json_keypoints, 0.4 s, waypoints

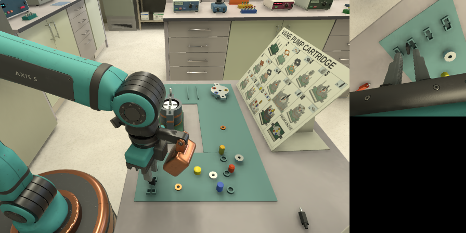R 540 -83 54, 0 1 -100, 34 94 0, 20. Camera 609 -406 496, -1 78 -63, 100 0 -1
{"arm": {"points": [540.1, -83.4, 174.4, 533.0, -101.5, 54.3, 546.7, -63.8, 54.5]}}

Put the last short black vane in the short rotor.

{"arm": {"points": [539.9, -82.6, 152.1, 533.1, -101.2, 32.1, 546.7, -63.5, 32.2]}}
